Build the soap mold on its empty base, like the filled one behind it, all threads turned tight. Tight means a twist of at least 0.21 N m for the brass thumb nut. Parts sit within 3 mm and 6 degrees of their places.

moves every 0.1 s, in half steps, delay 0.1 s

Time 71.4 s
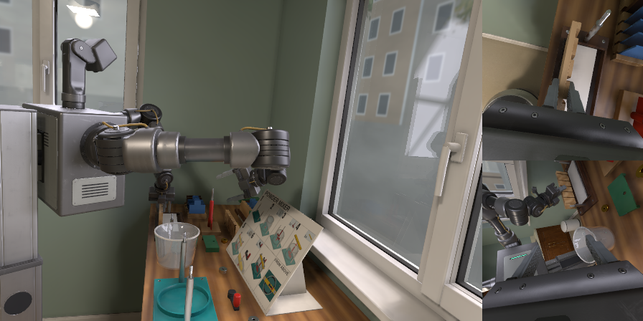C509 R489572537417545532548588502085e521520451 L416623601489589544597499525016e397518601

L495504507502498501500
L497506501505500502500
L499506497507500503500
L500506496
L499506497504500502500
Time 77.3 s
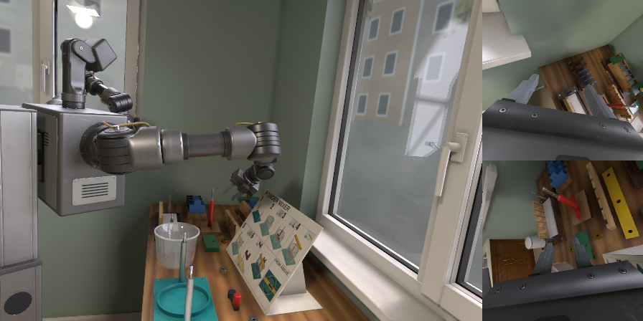C509 R495589573450573547586546521035e515518478 L387561635534571562592488463090e316481614

R524554611522498440500
R521562603520498443500
R519574587516498453500
R514582558509500469500
R508582532505500485500
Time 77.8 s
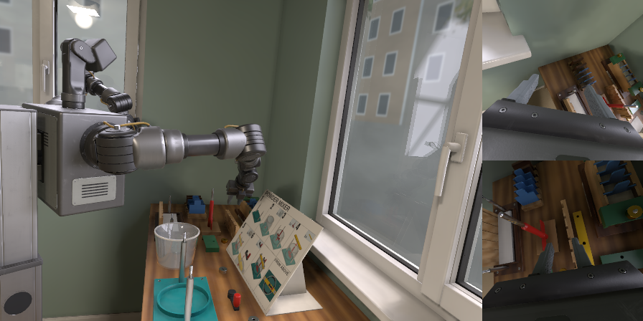C509 R500606596482580557596503526035e506525498 L387561635534571562592488463090e316481614

R506568511
R503548503
R502526501
R498512499
hold
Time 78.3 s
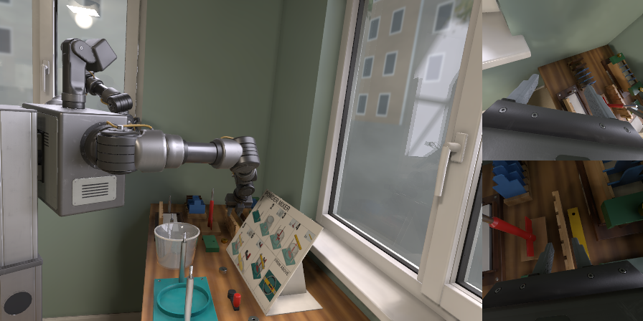C509 R501617598484580558596500526035e504533501 L387561635534571562592488463090e316481615

hold
R500500500
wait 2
R500514511
R497530521
R494542528
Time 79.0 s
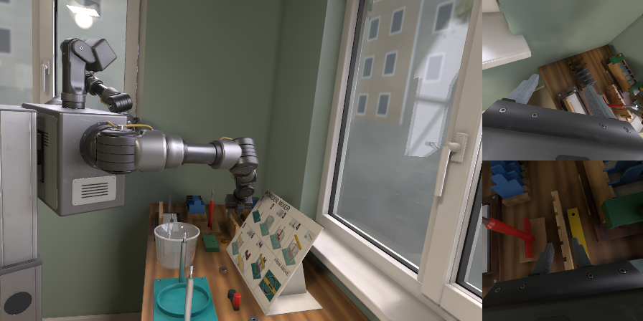C509 R501620600484580558596500526035e502536504 L387561635534571562592488463090e316481614

R493540530
R493536525
R495526522
R495520515
R496514509
